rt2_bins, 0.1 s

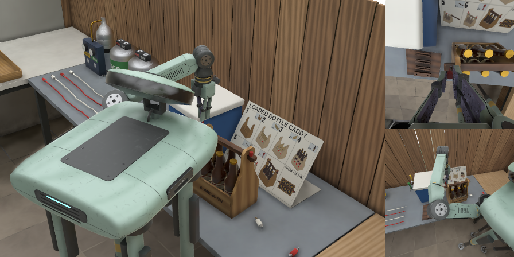R 600 96 337, 0 -1 -100, -27 -96 1, 12. Base. Camera -787 -700 1261, 73 44 -53, 52 -85 0

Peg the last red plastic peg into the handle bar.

0 128 128 128 129 129 128 255 128 128 128
